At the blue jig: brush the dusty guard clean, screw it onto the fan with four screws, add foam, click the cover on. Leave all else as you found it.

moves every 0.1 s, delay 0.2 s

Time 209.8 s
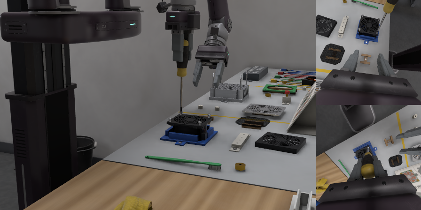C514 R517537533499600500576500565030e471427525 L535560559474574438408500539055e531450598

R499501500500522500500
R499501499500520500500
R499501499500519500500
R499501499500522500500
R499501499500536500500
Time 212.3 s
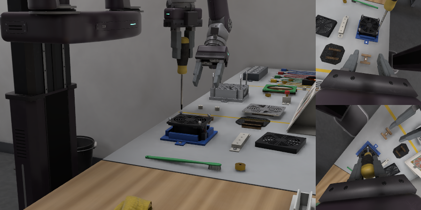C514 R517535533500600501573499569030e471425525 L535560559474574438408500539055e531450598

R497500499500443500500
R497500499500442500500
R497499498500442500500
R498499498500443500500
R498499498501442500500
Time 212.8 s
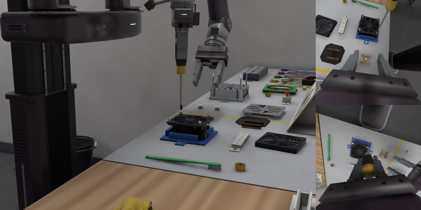C514 R516535533500600500475500597030e471425525 L535560559474574438408500539055e531450598

R498500498501442500500
R499500498500442499500
R500499498500443499500
R500499499500442499500
R500499499500442500500
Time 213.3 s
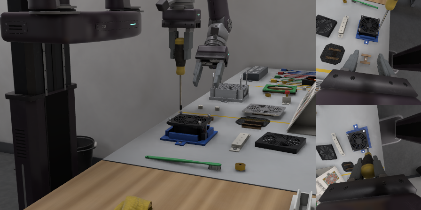C514 R516535532500600500403500524030e472424525 L535560559474574438408500539055e531450598

R500499499500446500500
R500500499501466499500
R499501499
R499503500500498500500
R499505500
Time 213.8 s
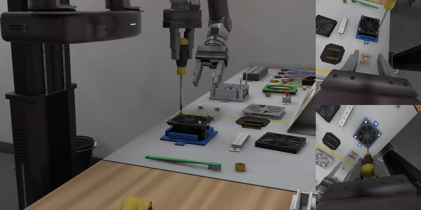C514 R516536532500600501412501453030e472424525 L535560559474574438408500539055e531450598

R499504500
hold
hold
R498499500
R498497500
R498494500
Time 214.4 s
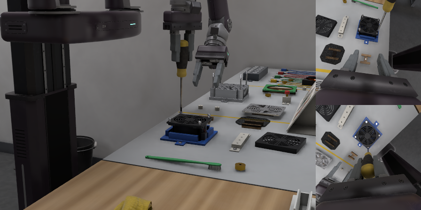C514 R516537532500600500412500453030e473425525 L535560559474574438408500539055e531450598

R498493500500497500500
R498495500500484500500
R498497500500470500500
R497498500500463500500
R497498501501462500500
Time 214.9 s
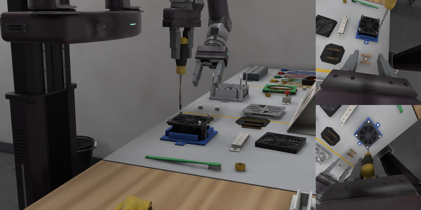C514 R516535532500600500425500434030e472424525 L535560559474574438408500539055e531450598

R496498501501462499500
R496498501500464499500
R497499500500478500500
R499499500500492500500
hold
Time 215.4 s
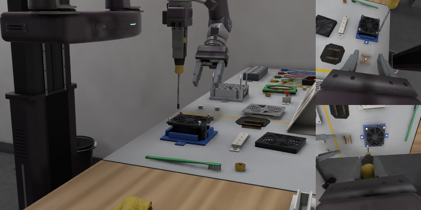C514 R514534532500600500477500403030e471423525 L535560559474574438408500539055e531450598

R499499500
hold
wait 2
R502502499
R505504498
R504502499
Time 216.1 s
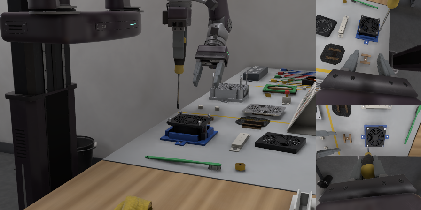C514 R515535532500600500479500402030e471424525 L535560559474574438408500539055e531450598

R501500500
R499502500
R498505500
hold
R498502500500504501500
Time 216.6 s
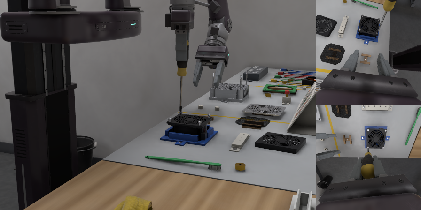C514 R517536532500600500479500402030e473425525 L535560559474574438408500539055e531450598

R498502499500524501500
R497502499500546500500
R496502500500557500500
R496502500500559500500
R496502501500558500500
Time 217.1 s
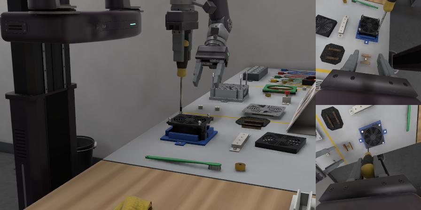C514 R516536532500600500430500429030e473425525 L535560559474574438408500539055e531450598

R497502501500559501500
R497502501501559501500
R497502501501559500500
R497502502500559500500e499504500 Le501500500
R498502502500559500500
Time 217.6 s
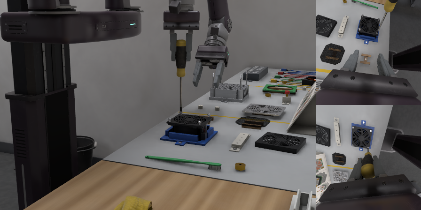C514 R515536532500600500404500528030e473424525 L535560559474574438408500539055e531450598

R499501502501559500500
R499501502501559500500
R500501502501559500500
R500501501501559500500
R500501501501559500500
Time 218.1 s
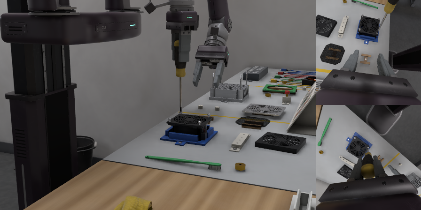C514 R516537533500600499481501598030e473425526 L535560559474574438408500539055e531450598

R500501501500559499500
R500501501500559499500
R500501500500559499500
R501501499501559500500
R501501499501559500500
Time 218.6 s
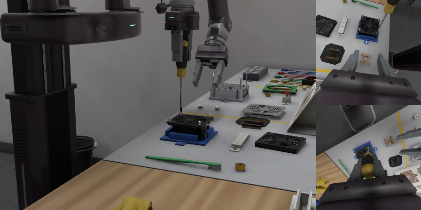C514 R516537534500600499578501563030e474425526 L535560559474574438408500539055e531450598

R500501499500559499500
R499501498500559499500
R499501498500559499500
R499501498500559500500
R499501498499559500500
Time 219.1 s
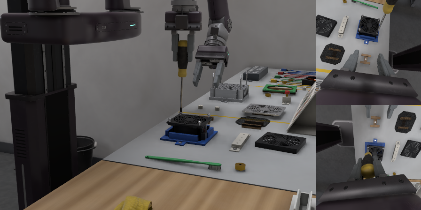C514 R517537533500600500596500471030e474425526 L535560559474574438408500539055e531450598

R498501498499554500500
R498499499500531500500
R498497499500506500500
R498494500
R499492500500494500500
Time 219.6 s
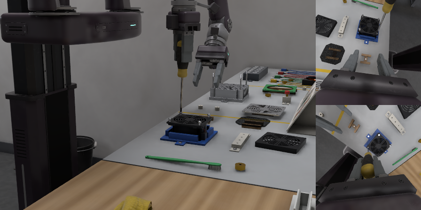C514 R517537532500600500546500411030e474425525 L535560559474574438408500539055e531450598

R499495501500476500500
R499498501500455500500
R499499501501445500500
R499499501501443500500
R498499501500442500500
